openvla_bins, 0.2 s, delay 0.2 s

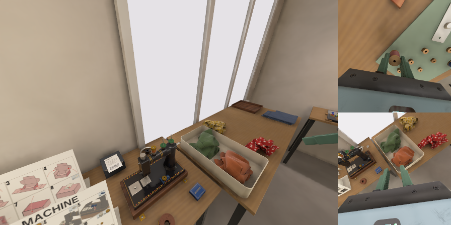R 415 78 321, -16 36 92, 97 -9 21, 30. L -818 590 139, 0 89 45, 93 17 -33, 29. Base. Camera 1463, 0 -89 -45

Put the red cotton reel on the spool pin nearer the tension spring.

128 128 128 128 128 128 69 147 90 144 128 162 144 59 128 128 128
